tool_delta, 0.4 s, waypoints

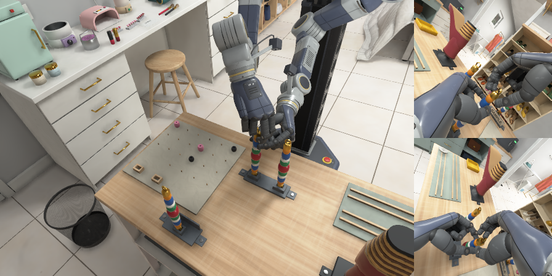R 83 460 466, -1 100 0, 38 0 -92, 23, tips 14 28 124, 24 66 125, 6 66 125, -10 40 66, -22 39 59. L 85 497 468, -89 17 -43, -44 0 90, 5, tips 15 -34 124, 15 -63 125, 7 -45 63, -10 -43 56, -22 -42 51. Base. Camera 652, -7 71 70, 100 9 0

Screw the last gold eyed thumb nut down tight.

R499500500499501422490t501505500i500495500m500495500r500500500l500500500 L500500500500500500495t501486495i502513496r500501500l500500500 B500500500
